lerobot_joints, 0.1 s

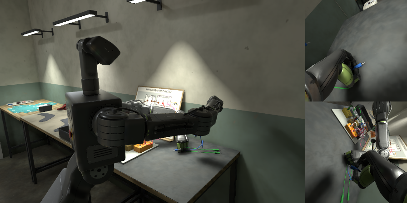R joints 84 6 -81 46 116 -74 -91, 578 45 139, 22 13 -97, -50 86 0, 0, tips 17 35 106, 19 56 108, 6 45 62, -10 43 56, -22 42 51. L joints 72 24 -85 46 116 -83 -102, 536 160 -4, 0 1 -100, 46 89 1, 0, tips 17 -35 106, 19 -56 107, 7 -44 64, -10 -41 57, -21 -41 52. Torso joints 398. Base. Camera -116 -805 564, 44 87 -21, 89 -45 -4
{"right_j1.pos": 84.3, "right_j2.pos": 6.1, "right_j3.pos": -81.2, "right_j4.pos": 45.6, "right_j5.pos": 116.0, "right_j6.pos": -74.2, "right_j7.pos": -90.8, "right_grip.pos": 1, "right_thumb_x.pos": 17.2, "right_thumb_y.pos": 34.9, "right_thumb_z.pos": 106.2, "right_index_x.pos": 18.6, "right_index_y.pos": 56.0, "right_index_z.pos": 108.0, "right_middle_x.pos": 6.3, "right_middle_y.pos": 44.7, "right_middle_z.pos": 62.3, "right_ring_x.pos": -10.0, "right_ring_y.pos": 43.4, "right_ring_z.pos": 55.8, "right_little_x.pos": -21.9, "right_little_y.pos": 41.8, "right_little_z.pos": 51.0, "left_j1.pos": 71.7, "left_j2.pos": 24.2, "left_j3.pos": -84.6, "left_j4.pos": 45.6, "left_j5.pos": 116.2, "left_j6.pos": -82.7, "left_j7.pos": -102.4, "left_grip.pos": 0, "left_thumb_x.pos": 17.5, "left_thumb_y.pos": -34.7, "left_thumb_z.pos": 105.6, "left_index_x.pos": 18.7, "left_index_y.pos": -56.2, "left_index_z.pos": 107.4, "left_middle_x.pos": 6.8, "left_middle_y.pos": -43.7, "left_middle_z.pos": 64.0, "left_ring_x.pos": -9.7, "left_ring_y.pos": -40.9, "left_ring_z.pos": 57.0, "left_little_x.pos": -21.5, "left_little_y.pos": -40.6, "left_little_z.pos": 52.0, "t1.pos": 397.9, "forward.pos": 0.0, "left.pos": 0.0, "turn_left.pos": 0.0}

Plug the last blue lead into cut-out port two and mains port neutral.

{"right_j1.pos": 84.3, "right_j2.pos": 6.2, "right_j3.pos": -81.2, "right_j4.pos": 46.0, "right_j5.pos": 116.0, "right_j6.pos": -74.0, "right_j7.pos": -90.6, "right_grip.pos": 0, "right_thumb_x.pos": 17.2, "right_thumb_y.pos": 44.0, "right_thumb_z.pos": 101.2, "right_index_x.pos": 20.5, "right_index_y.pos": 46.2, "right_index_z.pos": 101.3, "right_middle_x.pos": 6.3, "right_middle_y.pos": 44.7, "right_middle_z.pos": 62.3, "right_ring_x.pos": -10.1, "right_ring_y.pos": 43.6, "right_ring_z.pos": 55.5, "right_little_x.pos": -21.5, "right_little_y.pos": 41.9, "right_little_z.pos": 51.1, "left_j1.pos": 73.8, "left_j2.pos": 26.5, "left_j3.pos": -85.1, "left_j4.pos": 50.0, "left_j5.pos": 117.7, "left_j6.pos": -82.5, "left_j7.pos": -100.2, "left_grip.pos": 0, "left_thumb_x.pos": 18.5, "left_thumb_y.pos": -43.7, "left_thumb_z.pos": 101.6, "left_index_x.pos": 20.7, "left_index_y.pos": -47.2, "left_index_z.pos": 103.4, "left_middle_x.pos": 6.8, "left_middle_y.pos": -44.4, "left_middle_z.pos": 63.5, "left_ring_x.pos": -9.7, "left_ring_y.pos": -41.1, "left_ring_z.pos": 56.6, "left_little_x.pos": -21.2, "left_little_y.pos": -40.9, "left_little_z.pos": 51.0, "t1.pos": 397.9, "forward.pos": 0.0, "left.pos": 0.0, "turn_left.pos": 0.0}
